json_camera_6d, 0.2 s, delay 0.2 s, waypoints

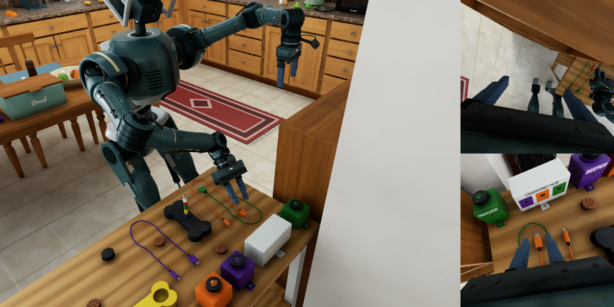R 35 152 1112, 41 91 1, -78 35 -51, 32. L 208 -276 1210, 0 83 56, -52 48 -70, 110. Base. Camera 820, 0 -83 -56
{"right": {"position": [0.035, 0.152, 1.112], "rotation": [0.472, -0.202, -0.858, -0.782, 0.352, -0.514], "gripper": 0.032}, "left": {"position": [0.208, -0.276, 1.210], "rotation": [0.854, 0.292, -0.431, -0.521, 0.483, -0.704], "gripper": 0.110}, "base": [0.000, 0.000, 0.000]}

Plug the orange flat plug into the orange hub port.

{"right": {"position": [0.036, 0.156, 1.115], "rotation": [0.474, -0.198, -0.858, -0.782, 0.353, -0.513], "gripper": 0.032}, "left": {"position": [0.209, -0.276, 1.209], "rotation": [0.854, 0.292, -0.431, -0.521, 0.483, -0.704], "gripper": 0.110}, "base": [0.000, 0.000, 0.000]}
